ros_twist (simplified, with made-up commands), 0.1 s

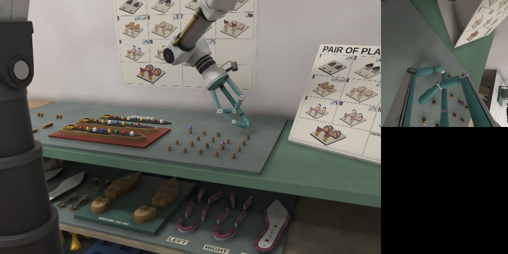R 559 -337 47, -16 -65 -74, -93 -16 33, 32, tips 0 -11 200, -38 -22 123, -11 7 200. Base. Camera -456 -575 361, 88 37 -30, 38 -93 -3

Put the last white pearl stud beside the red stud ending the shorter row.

twist: {linear: {x: -0.062, y: 0.206, z: 0.044}, angular: {x: 1.17, y: -0.38, z: -0.09}}
gripper: {position: 0.017}
thumb: {thumb_x: 0.000, thumb_y: 0.000, thumb_z: 0.000}
index: {index_x: 0.000, index_y: 0.000, index_z: 0.000}
middle: {middle_x: 0.000, middle_y: 0.000, middle_z: 0.000}
cmd_vel: {linear: {x: 0.000, y: 0.000}, angular: {z: 0.00}}
